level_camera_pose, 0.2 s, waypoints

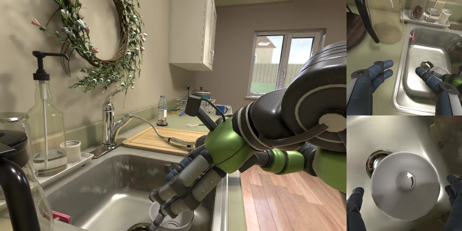R 14 394 484, -27 94 21, 60 0 80, 126, tips 0 -91 136, 12 89 137, -12 89 137. L 1 161 252, -70 70 15, 21 0 98, 46, tips 0 32 146, 12 -31 147, -12 -31 147. Camera 468, 1 18 98, 100 -4 0
R503598371473594521560500580126t500500500i500500500m500500500 L500540313430570515521500598046t500500500i500500500m500500500

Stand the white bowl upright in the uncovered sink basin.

R505592369t500500499 Lt500501500m500501499
